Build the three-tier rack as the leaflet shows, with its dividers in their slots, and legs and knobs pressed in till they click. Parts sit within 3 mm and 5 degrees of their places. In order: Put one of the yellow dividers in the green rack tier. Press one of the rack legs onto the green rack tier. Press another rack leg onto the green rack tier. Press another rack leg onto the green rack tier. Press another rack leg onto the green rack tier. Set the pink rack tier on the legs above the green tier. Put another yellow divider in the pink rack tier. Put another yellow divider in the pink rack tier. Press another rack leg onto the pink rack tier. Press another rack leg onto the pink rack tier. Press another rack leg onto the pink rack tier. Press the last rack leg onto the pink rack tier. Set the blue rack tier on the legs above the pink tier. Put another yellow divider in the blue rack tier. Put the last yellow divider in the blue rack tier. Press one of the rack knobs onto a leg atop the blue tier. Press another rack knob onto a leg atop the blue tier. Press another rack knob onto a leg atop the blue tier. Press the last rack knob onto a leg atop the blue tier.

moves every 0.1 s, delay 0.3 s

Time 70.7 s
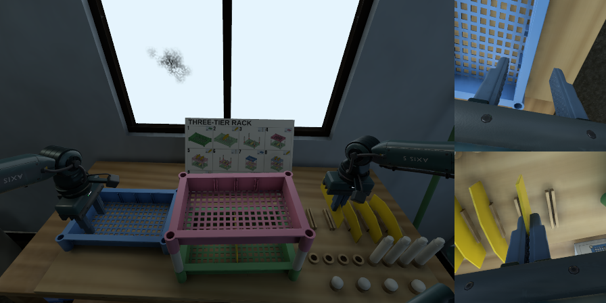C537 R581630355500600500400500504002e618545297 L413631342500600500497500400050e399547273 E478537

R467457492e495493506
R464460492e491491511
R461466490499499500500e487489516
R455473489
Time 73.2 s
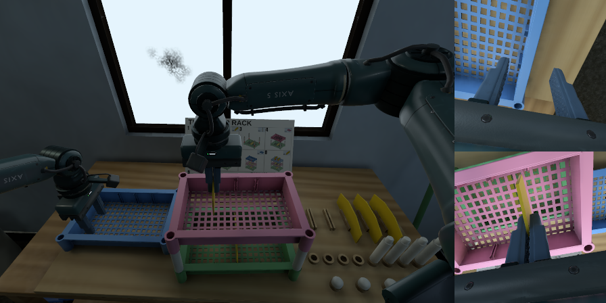C537 R495593336500600500400500499002e569530329 L413631342500600500497500400050e399547273 E478537

R500517499e499505501
R500513500
R499511500
R499510500
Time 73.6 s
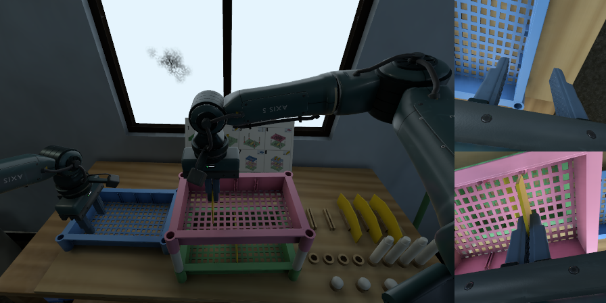C537 R494601336500600500400500499002e567532330 L413630342500600500497500400050e399546273 E478537

R500510500
R501511500
R500513500
R500517500
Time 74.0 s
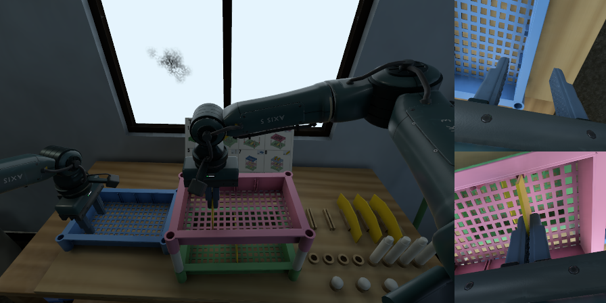C537 R494606336500600500400500499002e567535330 L413631342500600500497500400050e399547273 E478537

R500519500
R500517500
R500512500
R500506500
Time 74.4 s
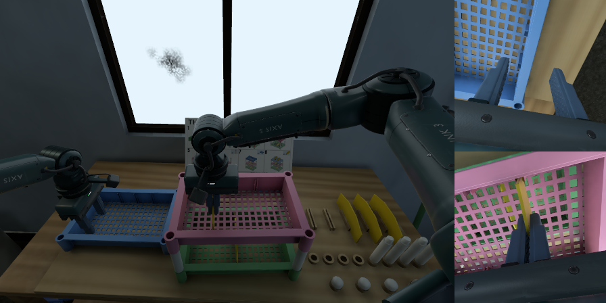C537 R494613336500600500400500499002e566538331 L413631342500600500497500400050e399547273 E478537

hold
hold
R500500500
hold
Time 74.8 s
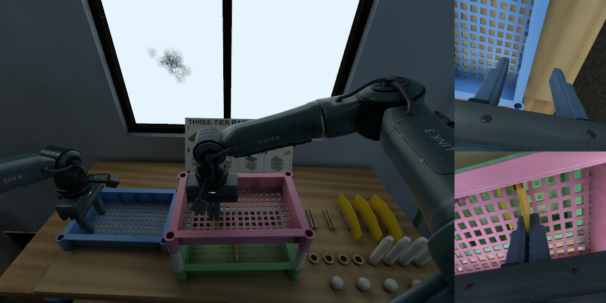C537 R494617336500600500400500499002e566540331 L413631342500600500497500400050e399547273 E478537

hold
hold
R500500500500500500514
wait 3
R500499500
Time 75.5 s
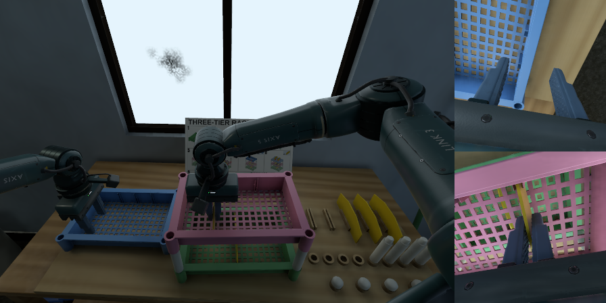C537 R494617336500600500400500499015e566540331 L413631342500600500497500400050e399547273 E478537

R500496500
R500492500
R500487500
R500482500
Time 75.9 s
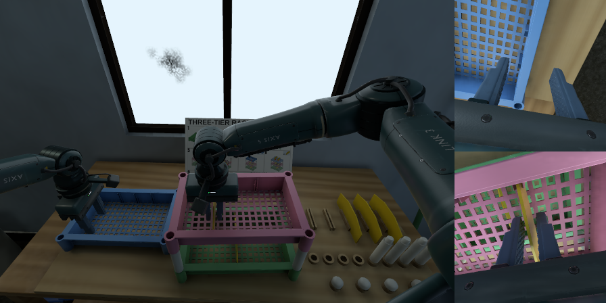C537 R494616336500600500400500499016e566540331 L413631342500600500497500400050e399547273 E478537

R500478500
R502479500500500500534
R508482501
R517488503
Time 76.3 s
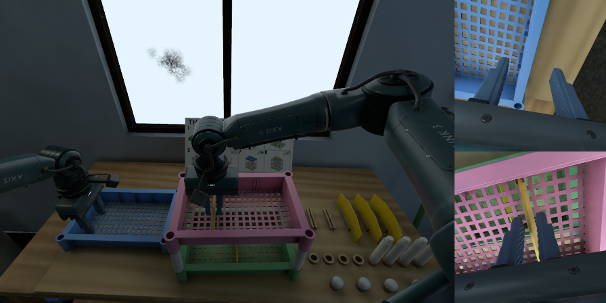C537 R494609336500600500400500499016e567536330 L413631342500600500497500400050e399547273 E478537

R530495506
R541501507
R548503508500501500500
R551502509e544501480
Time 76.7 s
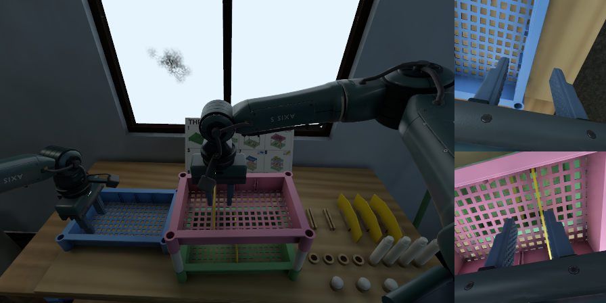C537 R502603338500600500400500499043e575534328 L413631342500600500497500400050e400547273 E478537

R551502509e542500477
R550503509500501500500
R551503508
R551502509500501499500
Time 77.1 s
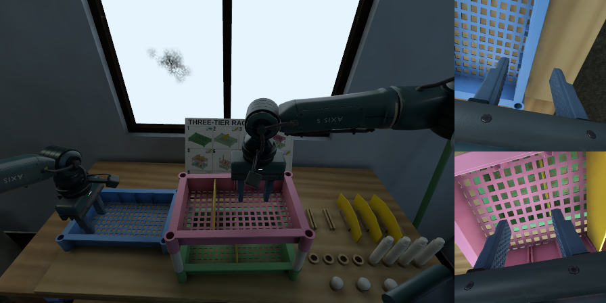C537 R524604341499600501400499500050e594535320 L413631342500600500497500400050e399547273 E478537

R550502509
R551504510
R550507509500501500500
R550510509
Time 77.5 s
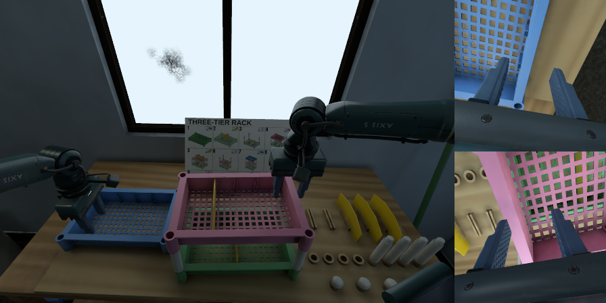C537 R546605345500600500400500501050e610539307 L413630342500600500497500400050e399547273 E478537

R548514509500501499500
R547519508
R545524508
R543526508500501500500
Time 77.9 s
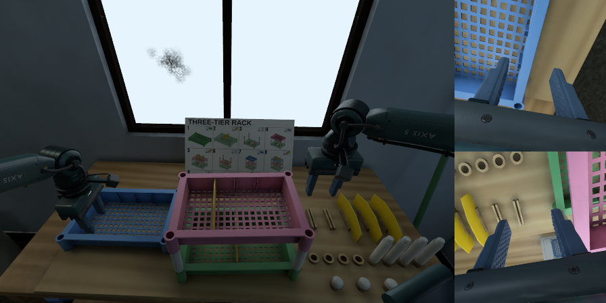C537 R568610348500600500400500502050e619542295 L413630342500600500497500400050e399547273 E478537

R539525507
R535522506
R526516505
R517511503
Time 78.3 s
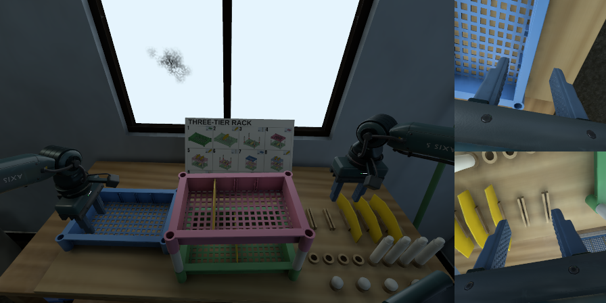C537 R588621351500600500400500503050e623544289 L413630342500600500497500400050e399547273 E478537

R507505501
hold
hold
hold
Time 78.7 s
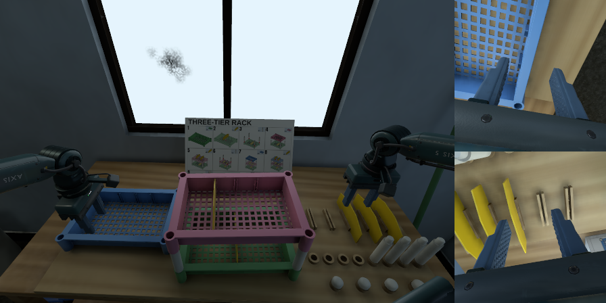C537 R596626353500600500400500503050e623545288 L413630342500600500497500400050e399547273 E478537

R506508503500500500474
R512518505500501500500
R516529507
R518536508e492502517
R515534506e491501517
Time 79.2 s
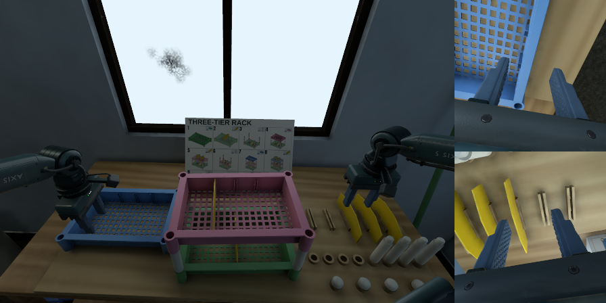C537 R598628354500600500400500503041e622545290 L413630342500600500497500400050e399547273 E478537

R510529505
R506527502
R503526500
R501525500
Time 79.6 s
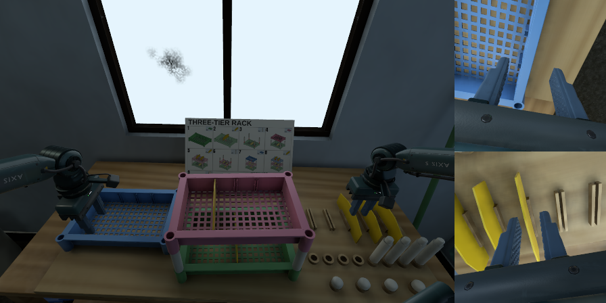C537 R604643356500600500400500504024e618546297 L413631342500600500497500400050e399547273 E478537

R500520500
R500512500
hold
hold
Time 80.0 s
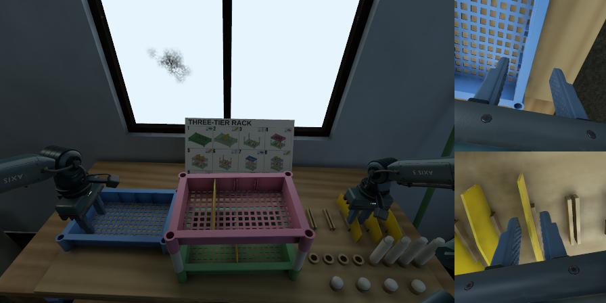C537 R606654357500600500400500504024e614550302 L413631342500600500497500400050e399547273 E478537

R500499500500500500476
hold
hold
hold
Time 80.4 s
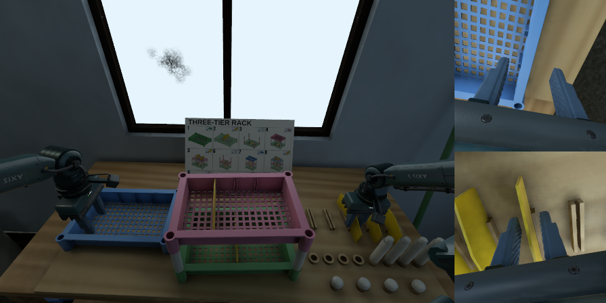C537 R606656357500600500400500504023e614550302 L413631342500600500497500400050e399547273 E478537

hold
hold
hold
R500495500
